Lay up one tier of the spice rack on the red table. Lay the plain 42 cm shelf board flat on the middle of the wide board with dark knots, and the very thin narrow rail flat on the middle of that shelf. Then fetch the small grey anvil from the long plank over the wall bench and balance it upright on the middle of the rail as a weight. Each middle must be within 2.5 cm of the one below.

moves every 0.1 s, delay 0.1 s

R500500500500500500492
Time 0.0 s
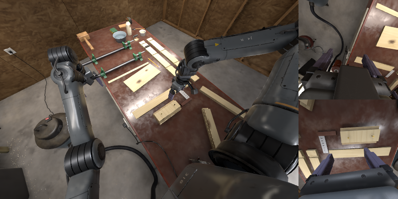C562 R541635331500600500426500433094e608539319 L421618327500600500574500567094e448594246

R495502501500494500500
R488506503500485500500
R482511505500478500500
R476515507500473500500
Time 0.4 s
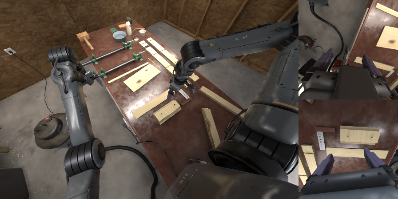C562 R537637332500600500438500422087e605536321 L421618327500600500574500567094e448594246

R473518508500469500500
R472520508500466501500
R473522508500465501500
R474524507500464500500
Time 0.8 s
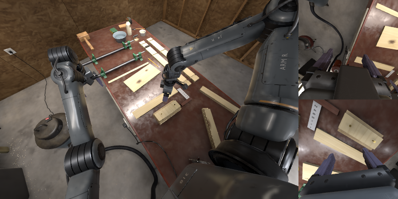C562 R526646336500600500482500402086e587532326 L421618327500600500574500567094e448594246

R476526506500465500500
R480528506500467501500
R485529505500469501500
R489528503500473501500
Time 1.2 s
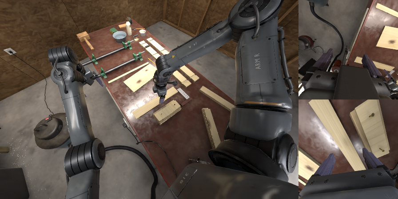C562 R516658339500600500534500406086e570535331 L421618327500600500574500567094e448594246

R493525501500481500500
R498519501500489500500
R500511501500495501500
hold
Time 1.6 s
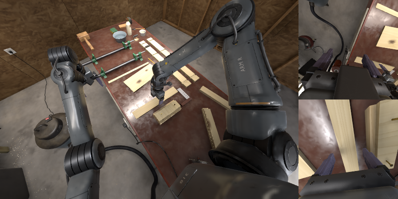C562 R513668339500600500557500418086e561540333 L421618327500600500574500567094e448594246

R500500500
hold
R500500500500500500496
R500509500
R500523500
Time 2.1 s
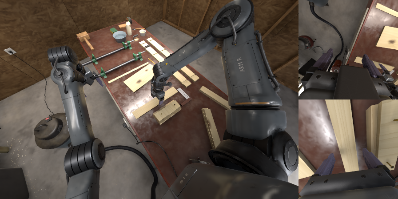C562 R513668339500600500558500418086e561541333 L421618327500600500574500567094e448594246

R499528500
R499524500e480511501
R500515500e480502498
R500506501e489499498
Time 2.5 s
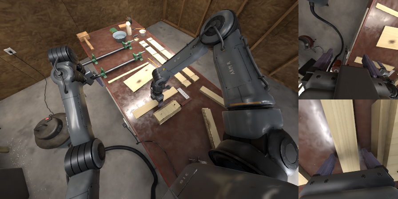C562 R513679339500600500558500418082e555547335 L421618327500600500574500567094e448594246

Re497499499
R500499500500500500460
R500500499500500500460
R500500500500500500460
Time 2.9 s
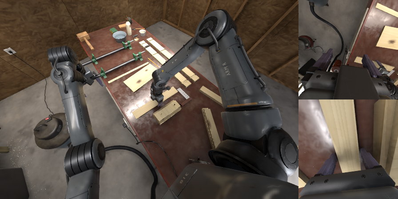C562 R513680339500600500558500418068e552546334 L421618327500600500574500567094e448594246

R500500500500500500490
R500500500500500500490
R500496500500500500490e505500501
R500490500e514500502
R500483500e515494500
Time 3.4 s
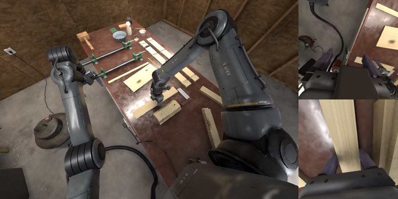C562 R513679339500600500558500418063e553546334 L421618327500600500574500567094e448594246

R500476500e515489498
R499475501e518491499
R500479501e515494499
R500487500
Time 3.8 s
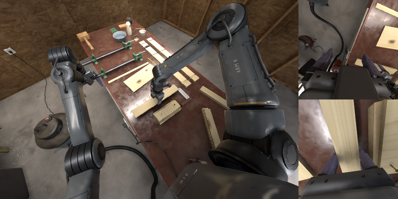C562 R513670339500600500558500418063e561543334 L421618327500600500574500567094e448594246

R500495500
hold
hold
B501500500
B507498500
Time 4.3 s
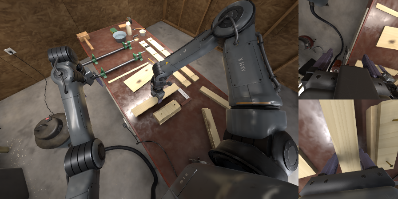C562 R513667339500600500558500418063e563541334 L421618327500600500574500567094e448594246

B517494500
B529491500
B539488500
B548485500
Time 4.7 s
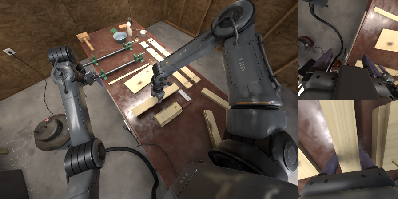C562 R513667339500600500558500418063e562541334 L421618327500600500574500567094e448594246

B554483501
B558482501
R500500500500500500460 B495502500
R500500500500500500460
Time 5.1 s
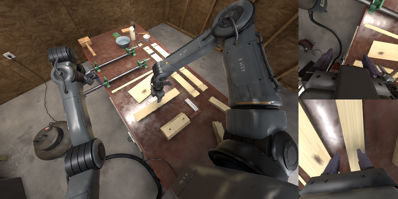C562 R513667340500600500558500418053e563541334 L421618327500600500574500567094e448594246

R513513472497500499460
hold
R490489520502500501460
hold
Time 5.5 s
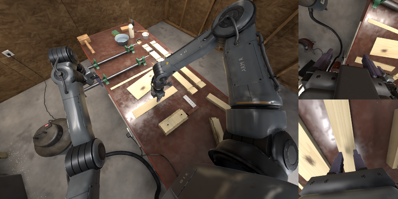C562 R512667340499600501558502418025e563542333 L420617327500600501574500567094e448594246

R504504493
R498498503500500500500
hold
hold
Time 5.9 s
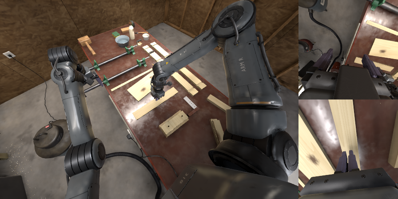C562 R513667340499600500558501418001e563541333 L421618327500600500574500567094e448594246

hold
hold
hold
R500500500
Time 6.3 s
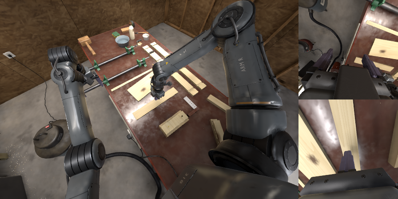C562 R513667339500600500558500418000e563542334 L421618327500600500574500567094e448594246

hold
R500500500500500500540
R500502500500500500540
R501505499500500500540
R501508499500500500540
R501510498500500500540
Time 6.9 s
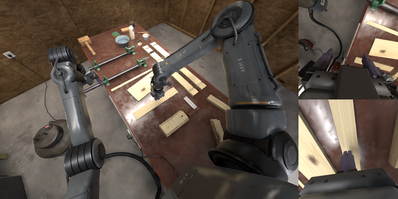C562 R513668339500600500558500418009e562542334 L421618327500600500574500567094e448594246

R501510498500500500540
R501510499500500500540
R501509499500500500530
R501509499
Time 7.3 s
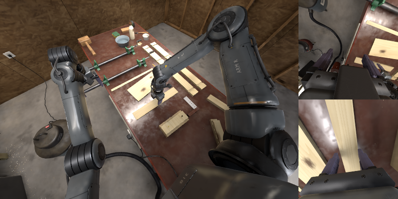C562 R513673339500600500558500418066e561545335 L421618327500600500574500567094e448594246

R501508499
R500507500
R500506500
R500505500e495501500
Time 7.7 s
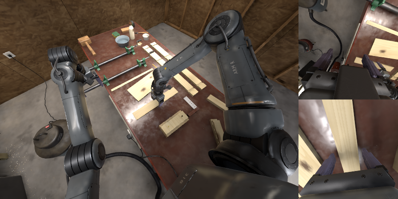C562 R514676338500600500558500418082e560547335 L421618327500600500574500567094e448594246

R500505500e491498499
R500506500e489497498
R500506500e489497498
R500505500e492499499
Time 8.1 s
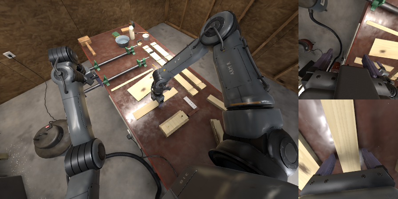C562 R514679338500600500558500418082e556547335 L421618327500600500574500567094e448594246

Re494499499
L500500500
R500500500
R500500500500500500460
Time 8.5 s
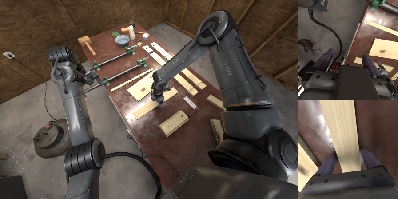C562 R514680338500600500558500418082e553546334 L421618327500600500574500567094e448594246

R500500500500500500460
R500500500500500500460
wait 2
R500500500500500500460
R500500500500500500490
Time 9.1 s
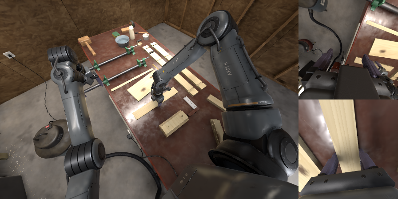C562 R514680338500600500558500418064e554547334 L421618327500600500574500567094e448594246

R500500500500500500490
R500500500500500500490
R500495500e507500501
R500489500e513497501
R500481500e514491499
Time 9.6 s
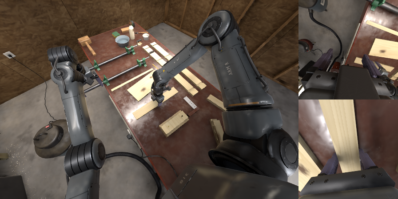C562 R514679338500600500558500418063e555547335 L421618327500600500574500567094e448594246

R500475500e513485497
R500475501
R500481500
R500489500
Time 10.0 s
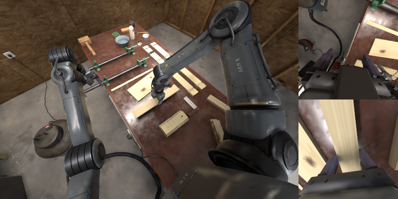C562 R514669338499600500558500418063e560541333 L421618327500600500574500567094e448594246

hold
hold
hold
hold
B506498500
